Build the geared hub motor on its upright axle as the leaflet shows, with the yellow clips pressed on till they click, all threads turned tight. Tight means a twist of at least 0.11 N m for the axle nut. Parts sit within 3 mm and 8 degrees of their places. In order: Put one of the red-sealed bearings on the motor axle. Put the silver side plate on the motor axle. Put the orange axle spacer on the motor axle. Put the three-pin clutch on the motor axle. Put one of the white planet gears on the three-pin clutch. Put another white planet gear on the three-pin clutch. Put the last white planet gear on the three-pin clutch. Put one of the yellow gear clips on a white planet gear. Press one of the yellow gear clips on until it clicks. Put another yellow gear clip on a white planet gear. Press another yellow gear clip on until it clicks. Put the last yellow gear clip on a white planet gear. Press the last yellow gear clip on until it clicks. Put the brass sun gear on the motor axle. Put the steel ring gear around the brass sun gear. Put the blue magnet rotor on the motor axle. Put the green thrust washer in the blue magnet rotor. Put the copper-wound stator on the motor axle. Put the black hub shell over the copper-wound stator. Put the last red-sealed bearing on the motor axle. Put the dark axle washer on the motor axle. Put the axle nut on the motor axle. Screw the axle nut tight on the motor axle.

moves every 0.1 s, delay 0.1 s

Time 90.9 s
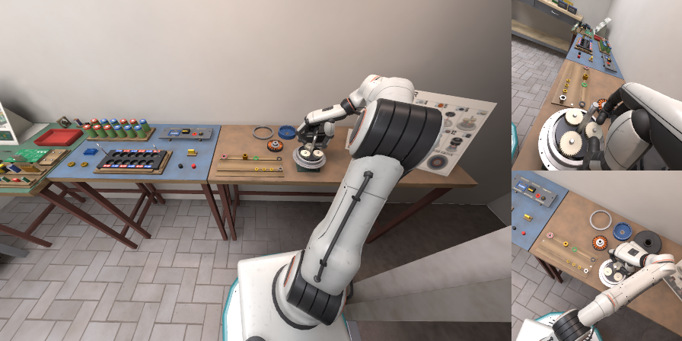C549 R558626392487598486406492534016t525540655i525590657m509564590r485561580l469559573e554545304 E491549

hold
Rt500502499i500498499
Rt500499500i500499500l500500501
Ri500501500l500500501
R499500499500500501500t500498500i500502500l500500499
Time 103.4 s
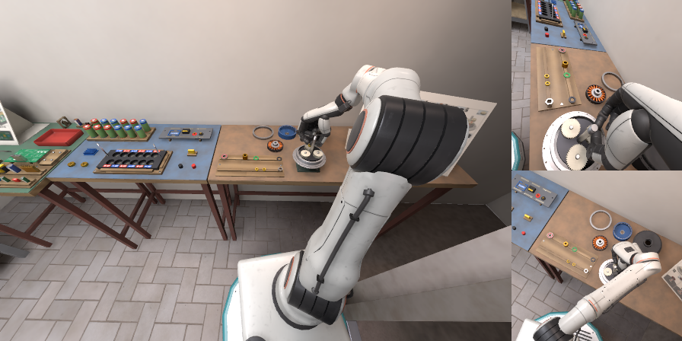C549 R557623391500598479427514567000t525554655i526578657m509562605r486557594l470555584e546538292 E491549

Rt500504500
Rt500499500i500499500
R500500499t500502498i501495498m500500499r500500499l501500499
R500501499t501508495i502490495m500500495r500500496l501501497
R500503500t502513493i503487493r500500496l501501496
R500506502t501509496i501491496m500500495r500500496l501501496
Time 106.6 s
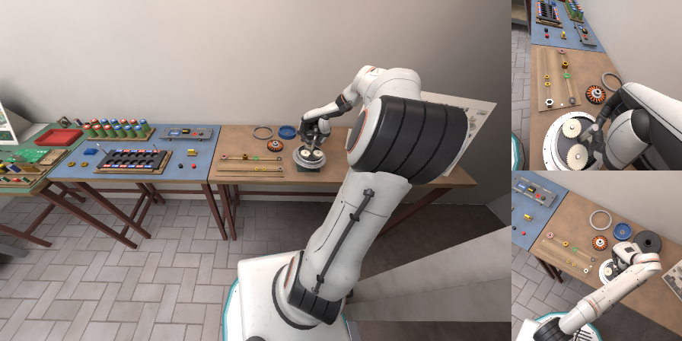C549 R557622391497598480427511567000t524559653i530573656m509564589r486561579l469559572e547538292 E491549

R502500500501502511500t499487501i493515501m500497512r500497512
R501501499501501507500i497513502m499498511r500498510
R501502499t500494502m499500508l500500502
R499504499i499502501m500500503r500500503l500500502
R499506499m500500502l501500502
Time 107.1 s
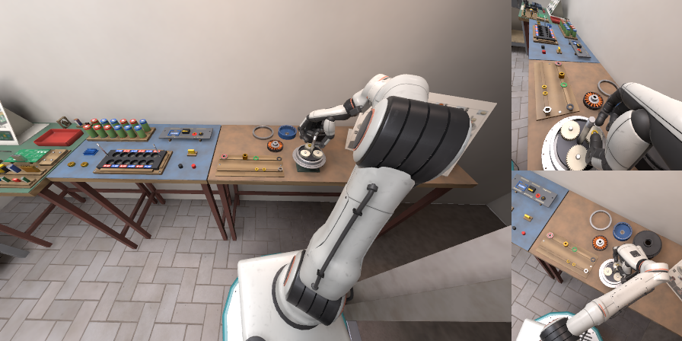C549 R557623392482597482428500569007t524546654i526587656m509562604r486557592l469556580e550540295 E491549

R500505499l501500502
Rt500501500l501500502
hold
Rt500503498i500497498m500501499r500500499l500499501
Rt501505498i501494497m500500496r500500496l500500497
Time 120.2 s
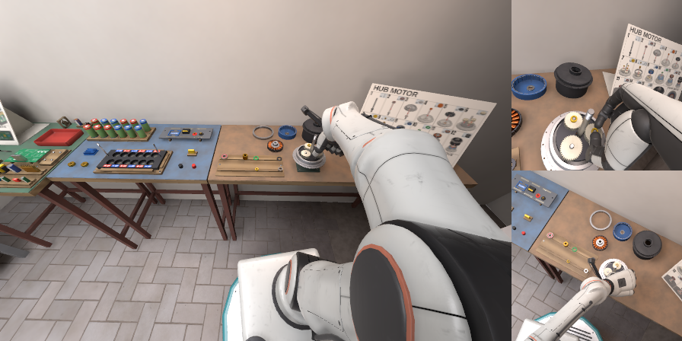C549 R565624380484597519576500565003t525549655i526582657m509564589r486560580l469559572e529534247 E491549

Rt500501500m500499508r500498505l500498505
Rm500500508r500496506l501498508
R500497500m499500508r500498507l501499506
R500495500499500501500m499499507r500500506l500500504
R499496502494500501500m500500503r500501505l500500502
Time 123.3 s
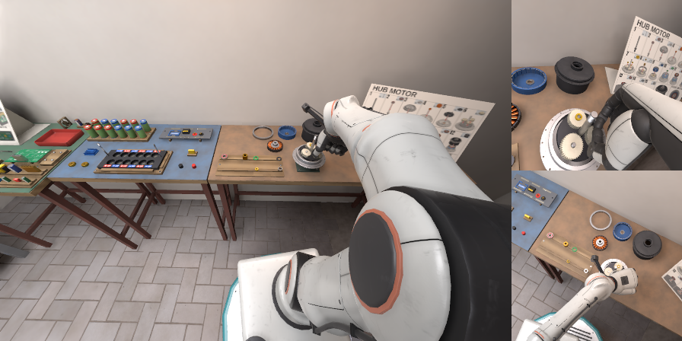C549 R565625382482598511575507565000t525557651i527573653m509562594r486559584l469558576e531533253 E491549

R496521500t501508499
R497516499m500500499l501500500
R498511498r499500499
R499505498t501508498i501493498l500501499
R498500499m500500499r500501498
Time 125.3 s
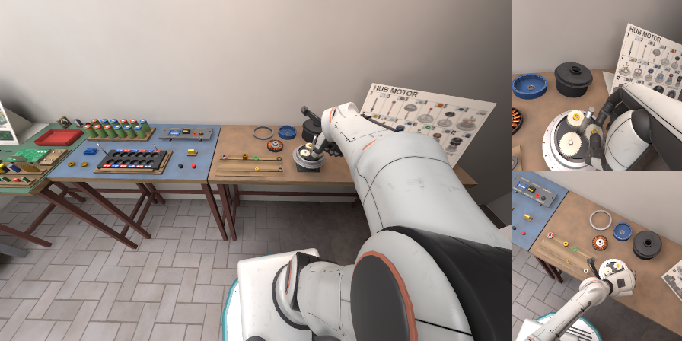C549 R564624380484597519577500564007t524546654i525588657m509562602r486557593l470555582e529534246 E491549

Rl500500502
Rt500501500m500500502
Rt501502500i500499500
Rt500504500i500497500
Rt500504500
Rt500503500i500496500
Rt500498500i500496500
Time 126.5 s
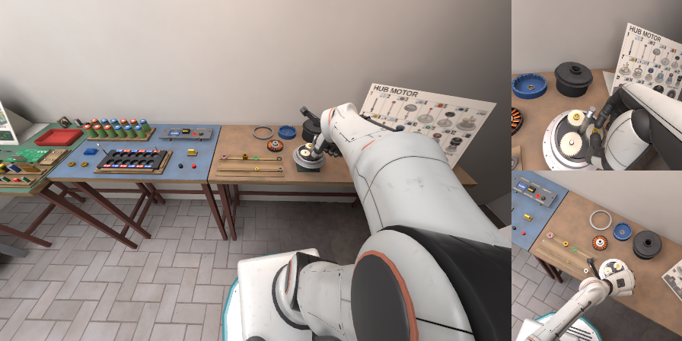C549 R564624380484597519577500564002t524548655i526581657m509562605r486557594l469555584e529534246 E491549

Rt501504499i501499498m500500497r500500498l501501498
Rt501506498i501497497m500499495r500500496l501501496
Rt500504499i500497499r500500496
R500499500m500500495r500500496l501501496
R500498500i500496498m500500495r500500496l501501497
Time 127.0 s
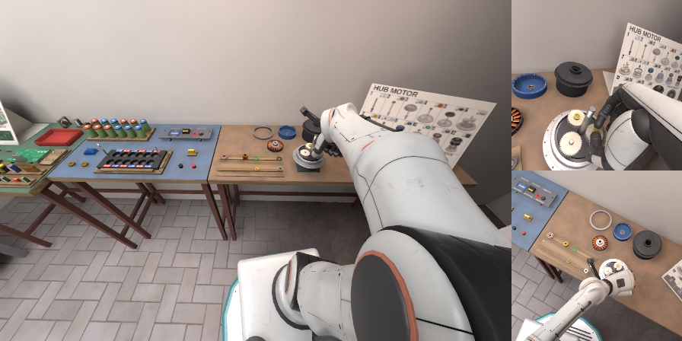C549 R564624380484597519577500564000t524550654i526580656m509561601r486557590l470556581e529534246 E491549

Rt501505498i501495498m500500496r500501496l501501497
Ri501494498m500500496r500501496l500501497
Rt501506497i501494497m500500496r500501496l500501497
Ri501494497m500500496r500501496l500501497
Rm500501497r499501496l500501497
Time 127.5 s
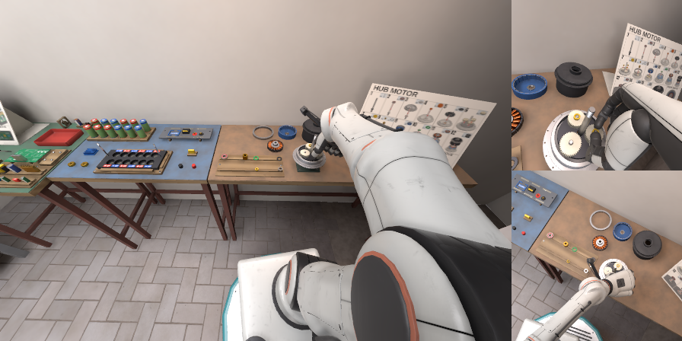C549 R564624380484597519577500564000t524550655i526579657m509561594r486558584l470558575e529534246 E491549

R500497499m500501497r499501497
R500495499
Rm500502498r500502499
R501498500
hold
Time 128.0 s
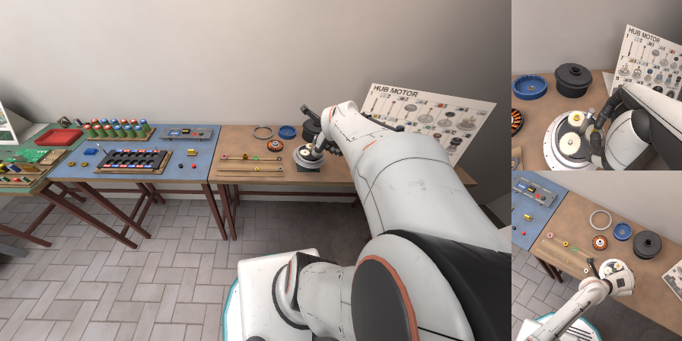C549 R564623380484597519577500564000t525550655i526579657m510563589r486559580l469559572e529534245 E491549

Rt500505498
Rt500506497i501494497
R500502500t500507497i501493497
R501504500
R501503501t500506498i501494497l500501500
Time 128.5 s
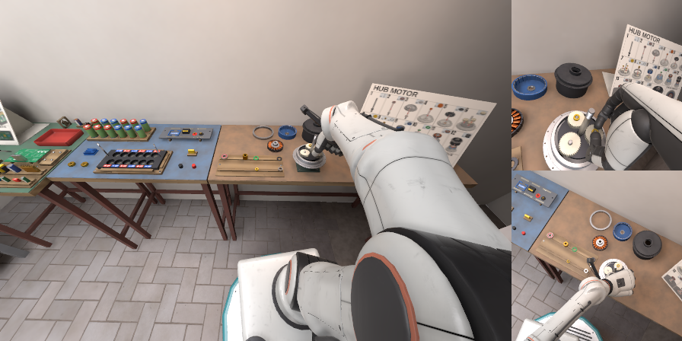C549 R564623380484597519577500564000t524550655i526579657m509564589r486560580l469559572e529534246 E491549

R502502502t501505498
R501501502t501506498
Rt501506497i501493496
Rt501507497
hold
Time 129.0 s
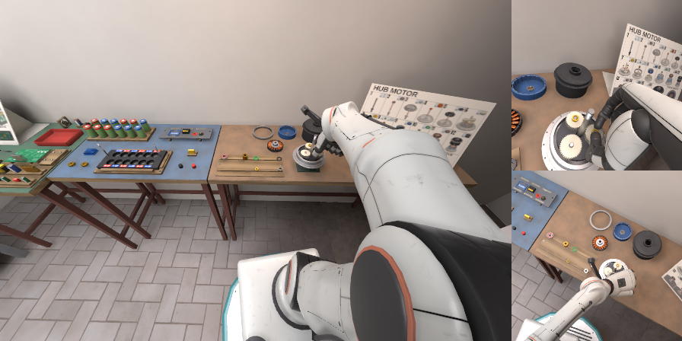C549 R565624380484597519577500564000t524550655i526579657m509564589r486561580l469560572e529534247 E491549

Rt501505498i501495497
Rt500502499i500498499
Rt500499500i500501500
Rt500498500
Rt500497500i500502500
Rt500497500i499503500
Rt500497500i499506500m500499503r500499502l500499502
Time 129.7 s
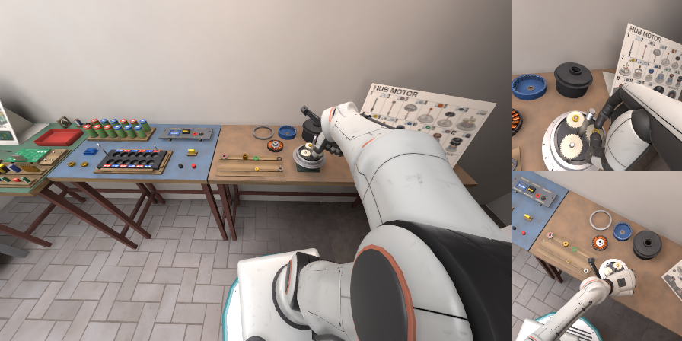C549 R565624380484597519577500564003t524548655i526580657m509564589r486561580l469560572e529534247 E491549

Rt500499500m500498509l501497504
Rt501501500m500497511r500498508l501497508
Rm499499510r500498506l501499504
R501499499t500501500m499500503l500500502
R501493495m500500503r500500503l500500502
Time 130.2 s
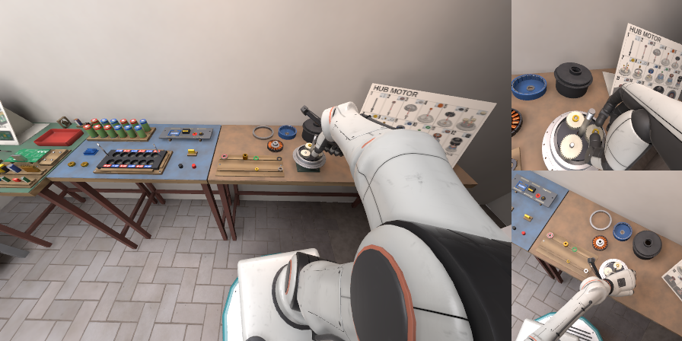C549 R565624380484597519577500564005t525547655i525586657m509561601r486558587l469557579e529534247 E491549

R498488489500502500500m500500503r500500503
R484489479500505500500r500500503l501500502
R469495472500507500500m500501503r500500503l501500502
R458500473500508500500r500500503l501500502
R452504477499508500500l500500502
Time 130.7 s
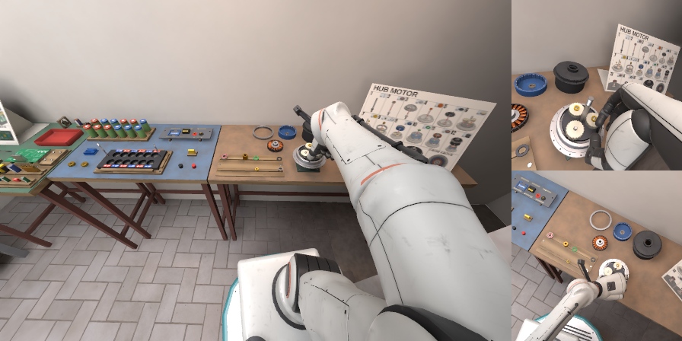C549 R556620371485597522582499558005t524547655i525587657m509561605r486558592l469557582e529537235 E491549

R451507484499508500500r500499502l500499502
R449509489499509501500
R449511495498508501500l501499501
R447513499498508501500
R447515504498506501500
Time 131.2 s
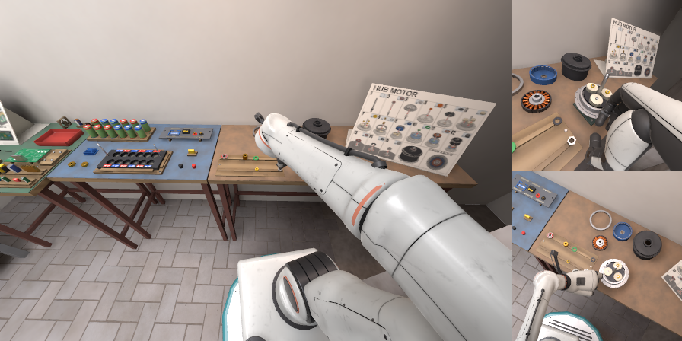C549 R529624364490596524590498543006t524547655i525586657m509562605r486557594l470555585e543538235 E491549

R447516509499504502500
R450518514
R454520517
R467521515499499501500
R479521511
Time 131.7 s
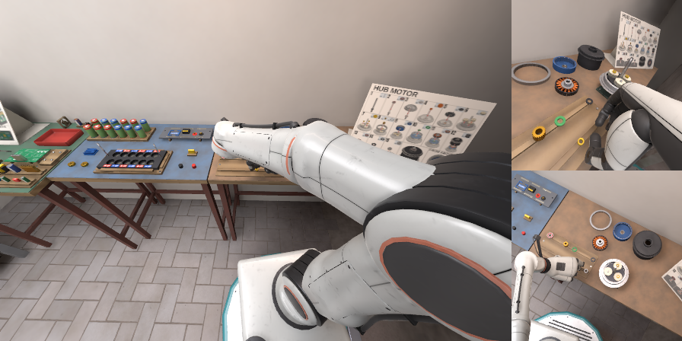C549 R503634370491597524593499537006t524547655i525586657m509562605r486557594l470555585e537533258 E491549

R491513506
hold
hold
R501500499
hold
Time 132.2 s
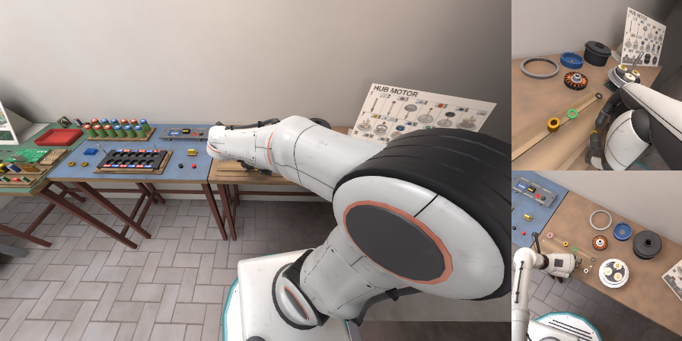C549 R499638372490597524592500538006t524547655i525586657m509562605r486557594l470555585e532532265 E491549

hold
R502506500
R503512501
R502509501
R501502500500501501500
hold
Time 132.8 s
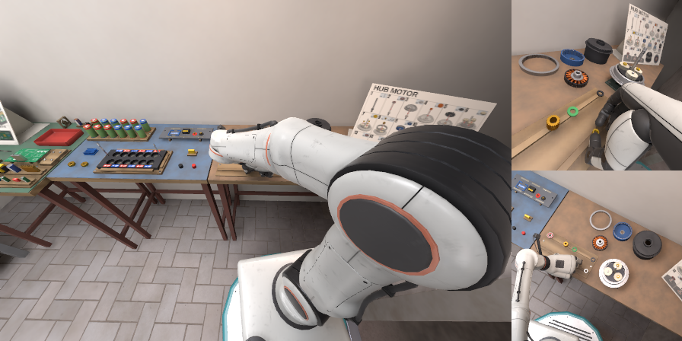C549 R500642372490597524592500538006t524547655i525586657m509562605r486557594l470555585e532532266 E491549

hold
Rt500503500i500496499
Rt500505500i501494500
hold
Rt500503500i501495500
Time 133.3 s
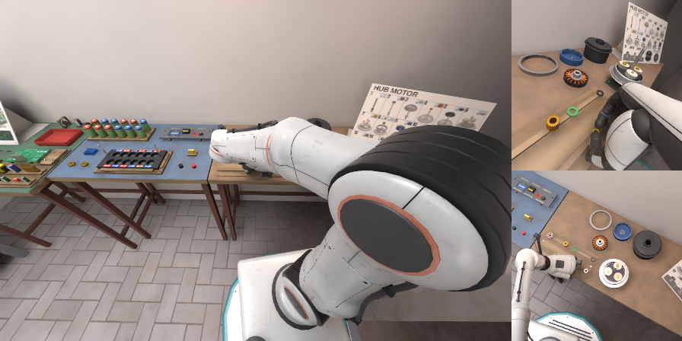C549 R500642372490597524593501537000t524551655i526582657m509562605r486557594l470555585e532532266 E491549

Rt500503500i500494500
Rt500499499i500498499
Rt501502498i501497497m500500498r500501498l500501498
Rt501504497i501495496m500499495r500500496l501500496
Rt501505497r500500496l501501496
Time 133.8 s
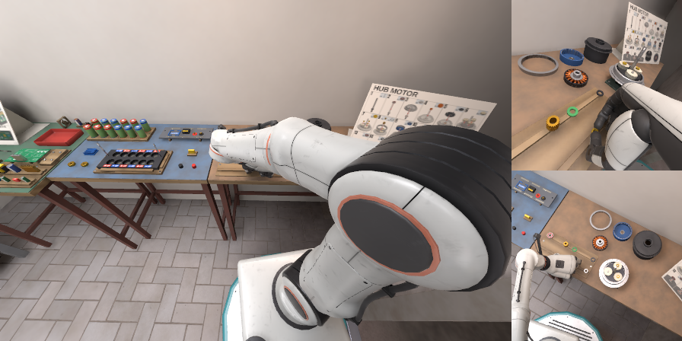C549 R500642372490597524593501537000t524551655i526580657m509562604r486557593l470556583e532532266 E491549

Rt501507497i501494497m500500495r500500496l501501496
Rm500500495r500500496l501501496
Rm500500496r500500496
Rm500500496r499501496l500501497
R502498500m500500496r499501496l500500497
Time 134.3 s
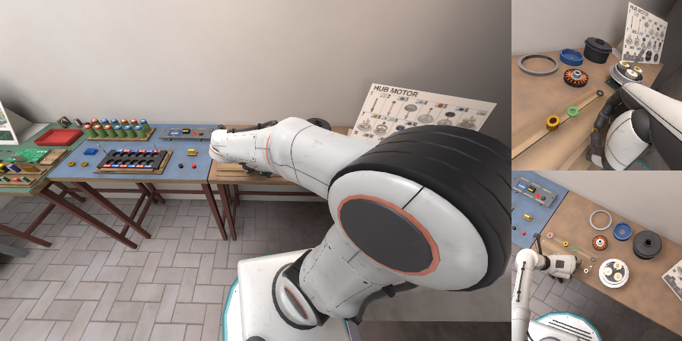C549 R500642372490597524593501537000t525551655i526580657m509561596r487557586l471557577e532532266 E491549

R506486500501503500500m500500496r500501496l500501497
R512473500501508500500m500501496r500501496l500501497
R525467502500513500500
R538467503499517500500m500502498r499502498l500501498
R544471504499519500500
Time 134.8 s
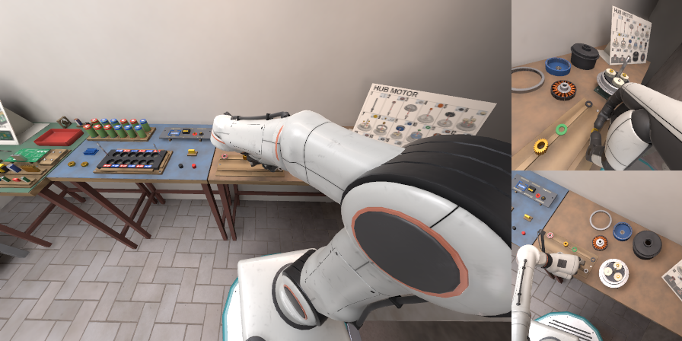C549 R508630373493596526597501524000t525551655i526580657m509562590r486558581l469559573e534532263 E491549

R546475505500520499500
R548479506500520499500r500502499
R549482506500520499500
R551486507499521499500
R552491508499520499500
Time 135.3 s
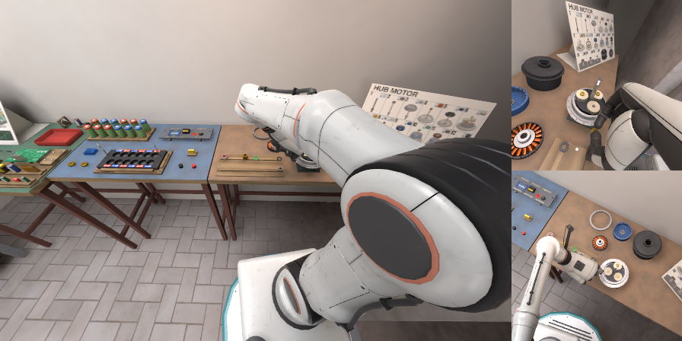C549 R534618376501597526599502488000t525551655i526580657m509564589r486561579l469559572e534532263 E491549

R544500509500516498500
R533506508500512498500
R517506505500507499500
R506502501
hold
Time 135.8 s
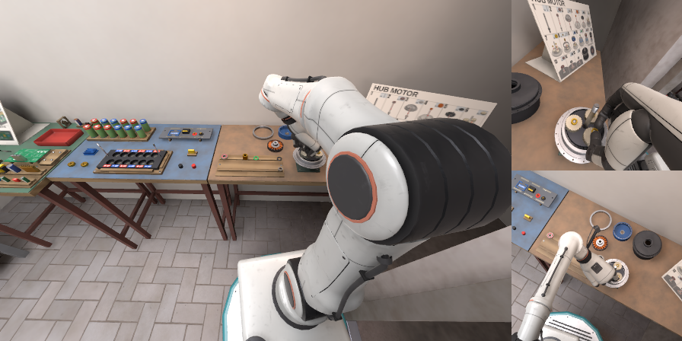C549 R551619380507597524594502466000t525551655i526580657m509564589r486561579l469559572e532533272 E491549

R500500499
R500500500500500499500
hold
hold
R500505499
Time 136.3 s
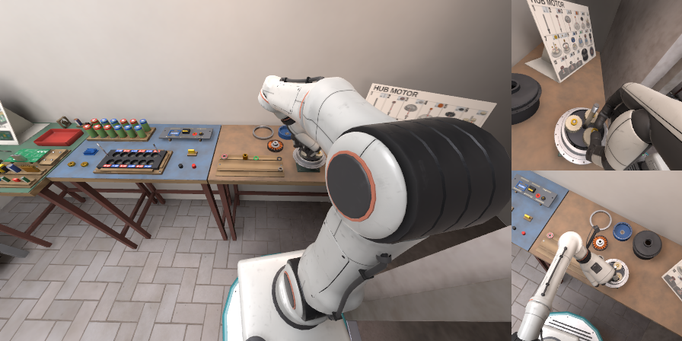C549 R551619380508597524594500466000t525551655i526580657m509564589r486561579l469559572e532533272 E491549

R500510498
R500511499
R500507500
R501504499
R501501499
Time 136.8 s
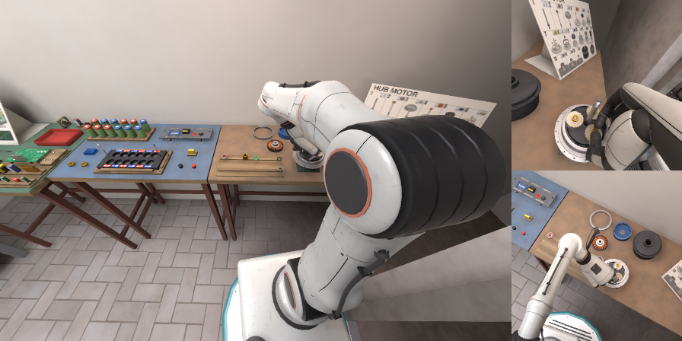C549 R551623380508597524594500466000t525551655i526580657m509564589r486561579l469559572e532533273 E491549

hold
hold
Rt500505498i500496499
Rt500502499i500499499
Rt500499500i500501500
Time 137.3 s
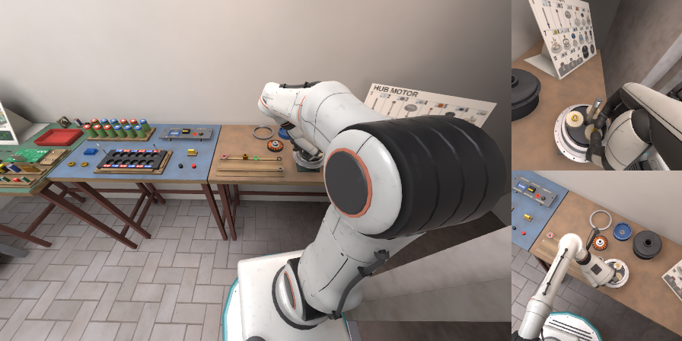C549 R551623380508597524594501466000t524551655i526580657m509564589r486561579l469559572e532533273 E491549

Rt500498500
Rt500497500i500502500
Rt500499500i500504500m500499506r500499502l500499502
Rm500499508r500497509l501497507
Rm499500508r500498506l500498505
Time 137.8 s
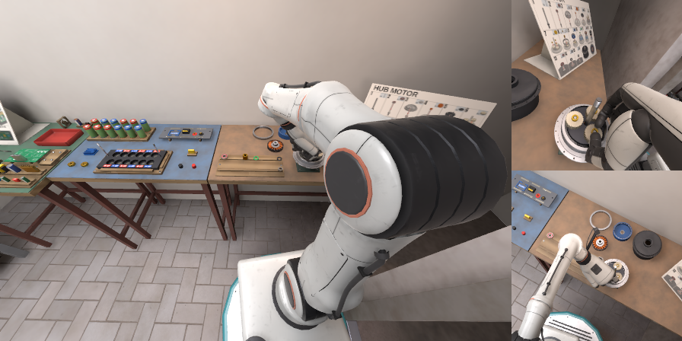C549 R551623380508597524594500466003t524549655i526583657m509563593r486560581l469558573e532533273 E491549

R500499500m499500508l501498508
R500497500498501499500m500499507r500497505
R500495501495501497500m500499505r500497505l501499506
R500497503491501494500m500500503r500498504l501500503
R500499504488501492500r500501502
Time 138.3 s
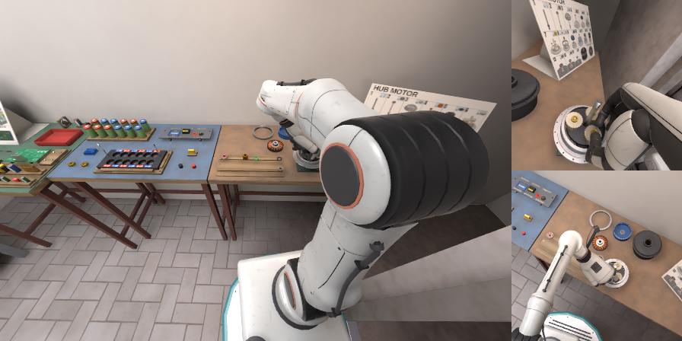C549 R551622380512597519594496466002t524549654i526584657m509561604r486556591l470555584e531533276 E491549

R500501503491501495500r500501502
hold
Rr500501502
hold
hold
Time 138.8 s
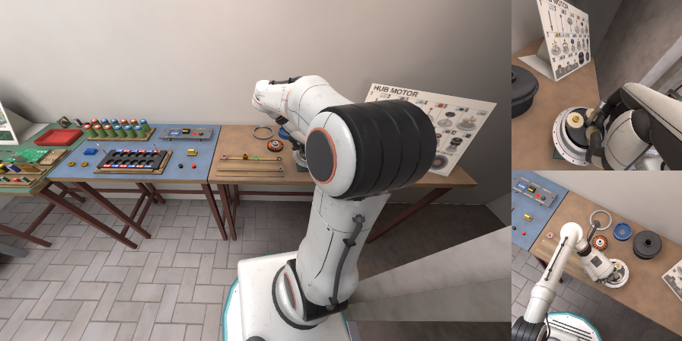C549 R551622380518598509593487465003t524549654i526584657m509562605r486557594l470555585e529535284 E491549

hold
Rt500505500i500495500
hold
Rt500504500i500495500
Rt500503500i500494500
Rt500503500
Rt500503500i501495499
